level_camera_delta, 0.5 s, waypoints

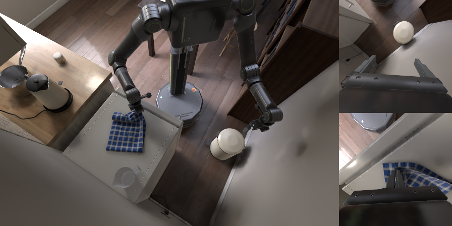R -186 1040 469, 0 100 0, 50 0 -87, 2. L 520 996 336, 0 100 0, 97 0 25, 110. Camera 1103, 1 92 40, 100 -1 0

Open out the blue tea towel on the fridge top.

R501459482499499501498 L487494492492492511493
